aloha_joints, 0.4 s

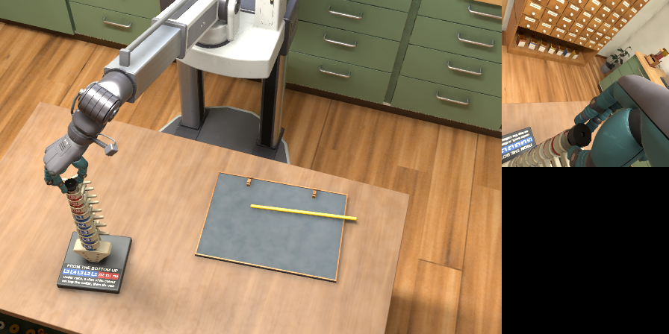R joints 0 110 282 -25 -83 40, 853 -61 375, -1 -1 -100, 73 -68 0, 24, tips 14 26 122, 24 66 123, 6 65 123, -8 28 66, -17 31 57. Torso joints 630. Base. Camera 1570 564 1615, -58 -15 -80, -29 96 3
[-0.007, 1.927, 0.282, -0.437, -1.447, 0.700, 0.26, 0.014, 0.026, 0.122, 0.024, 0.066, 0.123, 0.006, 0.065, 0.123, -0.008, 0.028, 0.066, -0.017, 0.031, 0.057, 0.630, 0.000, 0.000, 0.000]

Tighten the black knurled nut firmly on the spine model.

[0.130, 1.931, 0.272, 0.167, -1.313, -0.270, 0.31, 0.014, 0.025, 0.122, 0.024, 0.070, 0.123, 0.006, 0.069, 0.123, -0.008, 0.029, 0.070, -0.017, 0.030, 0.061, 0.630, 0.000, 0.000, 0.000]
